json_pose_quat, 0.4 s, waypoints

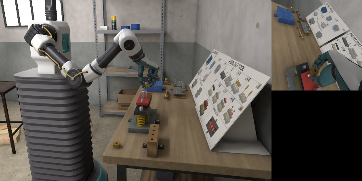R 599 -269 162, 1 0 -100, 74 67 0, 19, tips 14 28 125, 24 61 126, 6 62 125, -10 43 56, -22 42 51. Base. Camera 705 -1207 411, -16 95 -28, 99 16 -1
{"arm": {"position": [0.599, -0.269, 0.162], "rotation": [0.002, 0.407, 0.913, 0.001], "gripper": 0.019, "thumb": [0.014, 0.028, 0.125], "index": [0.024, 0.061, 0.126], "middle": [0.006, 0.062, 0.125], "ring": [-0.010, 0.043, 0.056], "little": [-0.022, 0.042, 0.051]}, "base": [0.000, 0.000, 0.000]}

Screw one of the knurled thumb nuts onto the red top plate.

{"arm": {"position": [0.593, -0.276, 0.150], "rotation": [0.001, 0.377, 0.926, 0.003], "gripper": 0.005, "thumb": [0.016, 0.041, 0.121], "index": [0.022, 0.053, 0.123], "middle": [0.006, 0.057, 0.123], "little": [-0.021, 0.042, 0.051]}}
